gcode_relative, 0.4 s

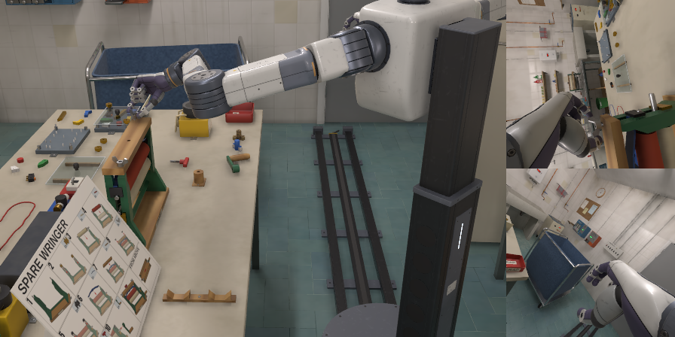R 573 -441 333, 49 -4 -87, 86 -8 50, 52, tips 15 13 124, 24 80 125, 7 80 125, -10 40 66, -22 39 59. L 622 486 276, 2 78 -62, -100 0 -2, 24, tips 15 -20 124, 15 -73 125, 7 -45 63, -10 -43 56, -22 -42 51. Base. Camera -774 1296 882, 66 -60 -45, -68 -74 -2

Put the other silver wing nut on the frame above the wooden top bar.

T2 G91 G1 X-1.2 Y-0.3 Z4.9 A0.4 B-0.1 C-6.3 S8.9
